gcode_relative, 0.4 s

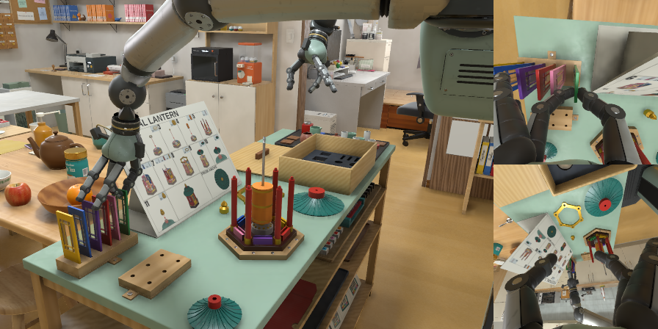R 503 -395 1127, 11 48 -87, -97 24 1, 59, tips 0 -39 145, 23 102 130, 0 37 146, -23 102 129. L 727 159 940, 17 1 -99, -5 -100 -2, 0, tips 0 9 145, 23 -97 134, 0 -7 146, -23 -95 136. Base. Camera 78 792 1310, 43 -84 -33, -89 -46 1

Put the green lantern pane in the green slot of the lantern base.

T2 G91 G1 X0.0 Y-0.8 Z15.0
T2 M100 (index) 0.0 6.1 4.3
T2 M100 (ring) 0.0 4.1 2.5
